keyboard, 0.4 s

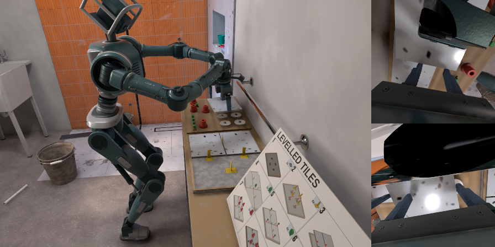R 179 535 1226, 12 99 12, 11 11 -99, 110. L 143 545 1358, 0 100 3, -99 0 -14, 52. Base. Camera 635, -2 46 89, 100 5 0

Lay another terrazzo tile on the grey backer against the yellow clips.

B 0 -15 -0.2
